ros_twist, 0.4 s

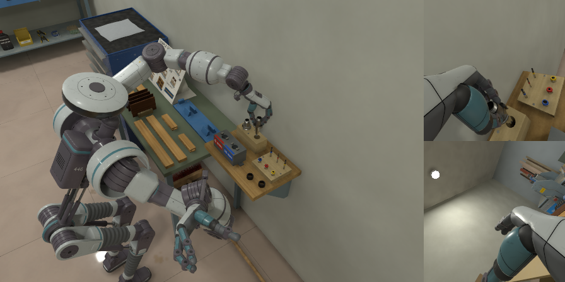R 110 -776 450, 2 -99 16, -97 2 23, 119, tips 21 -14 152, 30 130 154, 6 130 154. L 794 -283 188, -1 0 -100, -74 67 1, 20, tips 22 -37 153, 33 -78 155, 8 -78 155. Camera -142 -1095 1217, 45 57 -69, 78 -63 -1

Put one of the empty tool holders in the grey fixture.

right_twist: {linear: {x: 0.000, y: 0.000, z: 0.000}, angular: {x: 0.00, y: 0.00, z: 0.00}}
right_gripper: {position: 0.119}
right_thumb: {thumb_x: 0.000, thumb_y: 0.000, thumb_z: 0.000}
right_index: {index_x: 0.000, index_y: 0.000, index_z: 0.000}
right_middle: {middle_x: 0.000, middle_y: 0.000, middle_z: 0.000}
left_twist: {linear: {x: -0.175, y: 0.018, z: 0.054}, angular: {x: 0.01, y: 0.00, z: 0.71}}
left_gripper: {position: 0.006}
left_thumb: {thumb_x: 0.000, thumb_y: 0.000, thumb_z: 0.000}
left_index: {index_x: 0.000, index_y: 0.000, index_z: 0.000}
left_middle: {middle_x: 0.000, middle_y: 0.000, middle_z: 0.000}
